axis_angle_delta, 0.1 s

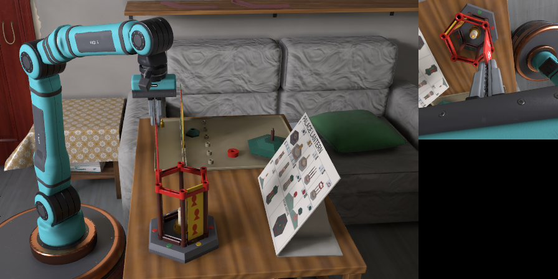R 573 -286 393, 0 0 -100, -96 -29 0, 3. Base. Camera 944 -1379 931, -18 87 -46, 98 21 0

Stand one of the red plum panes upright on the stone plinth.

position: -0.1 0.1 -2.4; rotation: -0.21 -0.97 0.07 0.1; gripper: 0.0
base: 0.0 0.0 0.0
